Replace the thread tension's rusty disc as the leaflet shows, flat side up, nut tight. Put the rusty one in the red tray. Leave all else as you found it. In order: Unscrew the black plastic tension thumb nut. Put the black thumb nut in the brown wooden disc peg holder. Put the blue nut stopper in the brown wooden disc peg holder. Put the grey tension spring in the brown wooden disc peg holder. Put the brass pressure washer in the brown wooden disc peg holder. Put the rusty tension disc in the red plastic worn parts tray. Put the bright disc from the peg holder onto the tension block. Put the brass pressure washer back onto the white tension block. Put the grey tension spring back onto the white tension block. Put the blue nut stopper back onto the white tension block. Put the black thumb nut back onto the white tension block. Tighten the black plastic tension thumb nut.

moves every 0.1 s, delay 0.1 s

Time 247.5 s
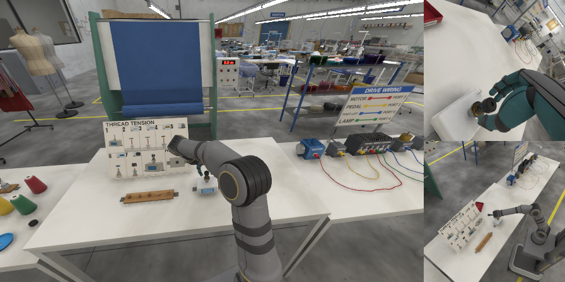C535 R494632377500600500594500535036t512515605i518565605m503563605e517563306

R501500500501499501500t501500500
R501500499506497504500
R502500499512494508500
R503500498517492510500
R503500497519490512500
R503500497519490512500
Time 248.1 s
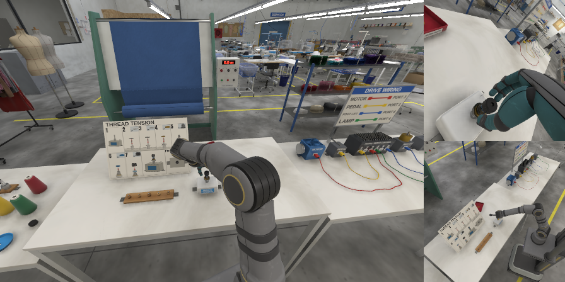C535 R495632377493599511592502540035t512515605i517564605m503563605e519559300

R502501498519490512500
R503501498519490512500
R503501498519490512500
R503501498519490512500
R503501498519490512500
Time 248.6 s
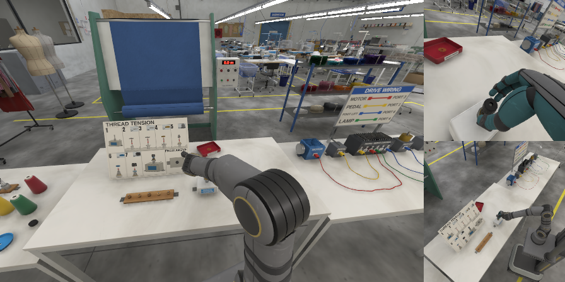C535 R495632377471588538583503555035t512515605i517564605m503563605e522553283

R502502498519490512500
R502502498518491511500
R501503498512493508500
hold
hold
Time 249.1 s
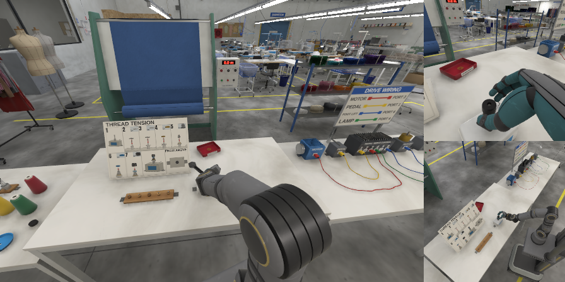C535 R495632377455572552576500565035t512515605i517564605m503563605e523552277

hold
hold
hold
Rt500505500i500496500m500495500
hold
Rt500505500i500496500m500495500
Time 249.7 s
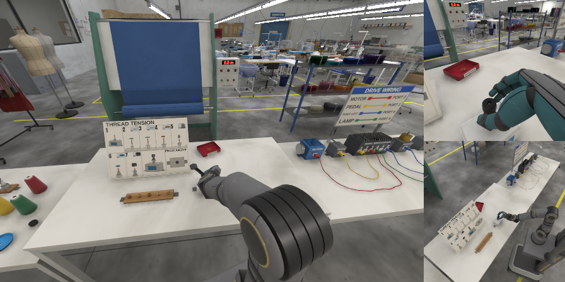C535 R495632377453571553575500566031t513518605i517561605m503561605e523552277

Rt500505500i500496500m500495500
Rt500505500i500496500m500495500
Rt500505500i500496500m500495500
Rt500504500i500496500m500495500
Rt500499500i500496501m500500499
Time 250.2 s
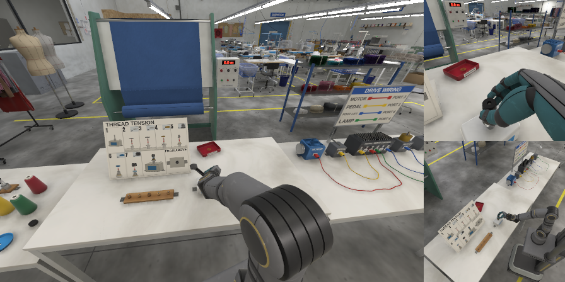C535 R495632377453571553575500566019t513524605i517555605m503554606e523552277

Ri500496500m500500499
Rt501511497i500496498m500495498
Rt503527490i500486494m501490497
Rt505538481i499478489m501486494
R500499500500505500500t504536482m501486494
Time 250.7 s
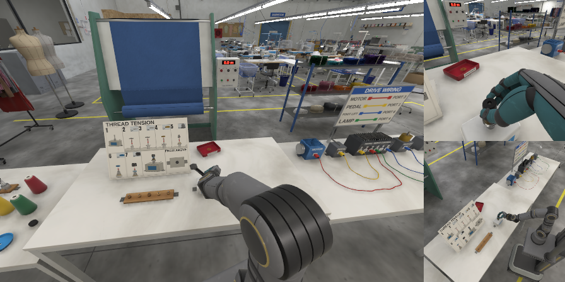C535 R495632377453571553575500566014t513526604i519552605m503553605e523552277

R500499500500512500500
R499498500501519500500t504538479i496477489m501484493
R498498499500523500500t505539477i496477488m500484492
R498499499500525500500m500483492
R499500498500525500500t507539477i498476488
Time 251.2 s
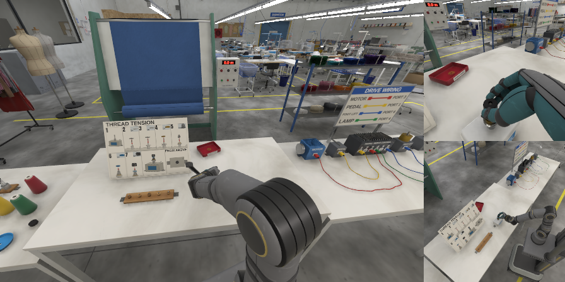C535 R495632377467571563589500546013t511527604i517552604m502554606e522553282

R499500498500525500500
R499499498500525500500
R499499499500525500500
R499499499500525500500m500482490
R498499499500525499500
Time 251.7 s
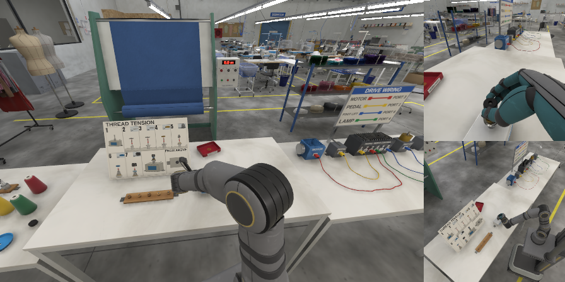C535 R495632377489571570599501515013t512527604i518552605m504554606e519555291

R498499499500525499500
R499499499500525499500
R499499499500525500500
R499499499500520500500
R500499499500513500500
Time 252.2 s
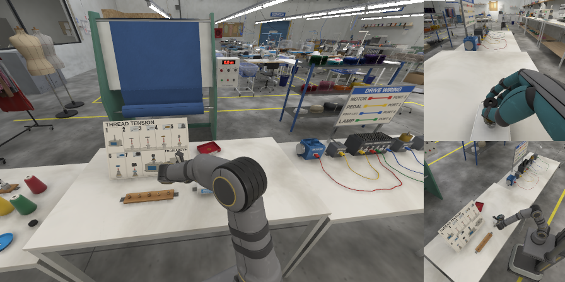C535 R495632377514571569598501479012t512528604i518553605m501552605e514562303

hold
hold
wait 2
Rt504521492i499486495m502491496
Rt499500500i500499500m500499500
Rt500499500i500501500m500501500
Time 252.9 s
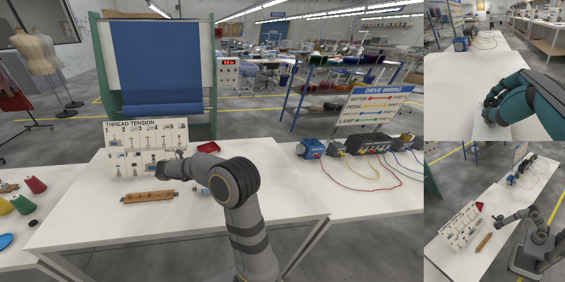C535 R495632377520571568596501471013t512528604i519553605m501553605e512564306

Rt500499500i500502500m500502500
Rt500500499m500502499
Rt500499499i500502499m500502499
Rt500491500i499509500m500508500
Rt501484500i499514500m501513500
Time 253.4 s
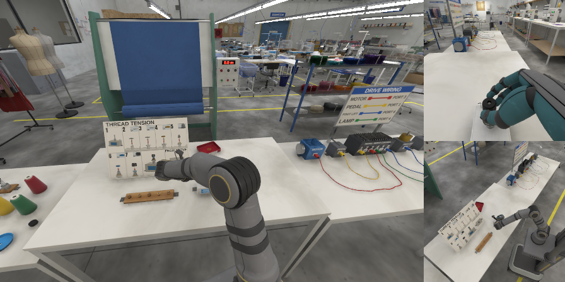C535 R495632377520571568596500471023t512522604i519558605m501558605e512564306

Rt501483500i499516500m502515500
Rt501490500i500509500m502510500
Rt500496500i500503500
hold
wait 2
R500496498
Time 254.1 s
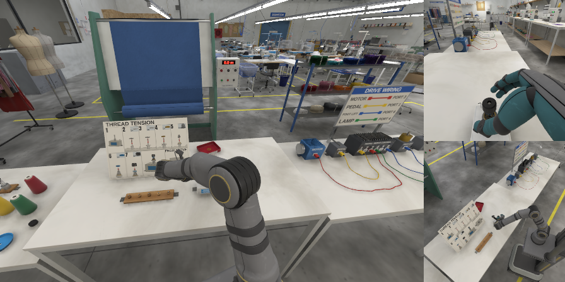C535 R495632377520571568596500472053t513507604i518572605m503572605e512564306

R498490493
R498483487501496500500
R499478483502489500500
R503475481503483500500
R507473480504479500500
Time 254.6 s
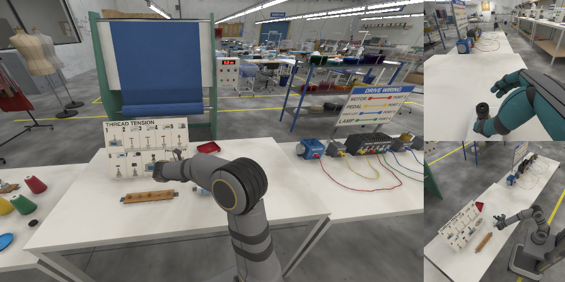C535 R494627373515570570598501478053t513507604i518572605m503572605e513561301

R511472480504478499500
R514472480504478499500
R514474481503479499500
R514477484503481500500
R510483488502486500500
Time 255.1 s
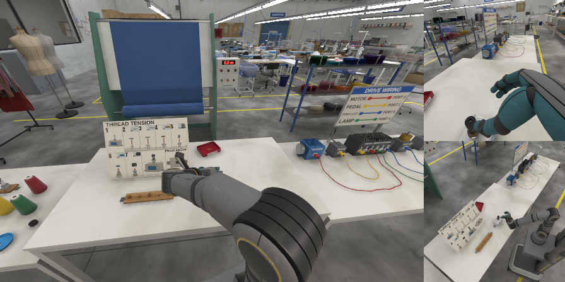C535 R497615365492566575599500510053t513507604i518572605m503572605e521552275

R506490494501492500500
R503496498
hold
R501500501500500500500
hold
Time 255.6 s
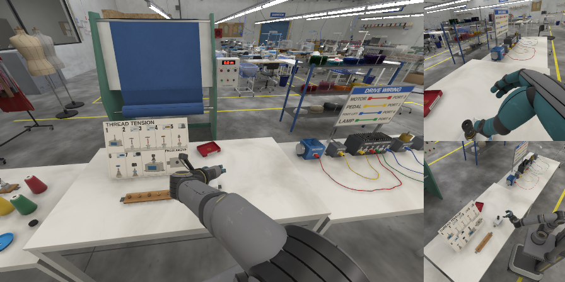C535 R499612362485564575598500520053t513507604i518572605m503572605e523553262

hold
hold
hold
hold
hold
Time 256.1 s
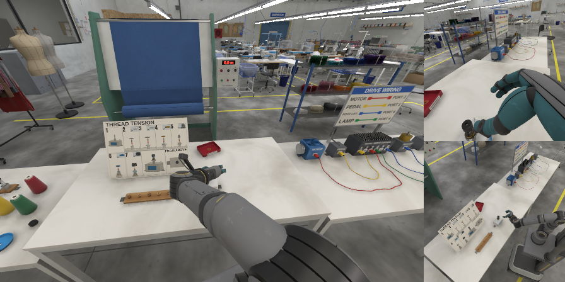C535 R499612362485564575598500520053t513507604i518572605m503572605e523553262

hold
hold
hold
hold
hold
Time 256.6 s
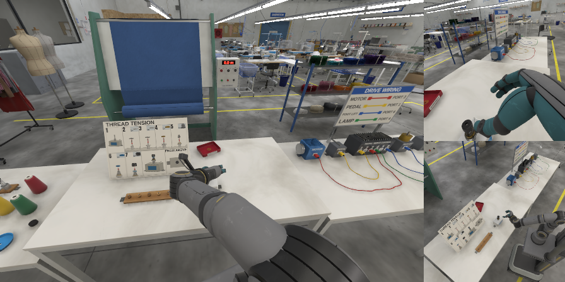C535 R499612362485564575598500520053t513507604i518572605m503572605e523553262

done
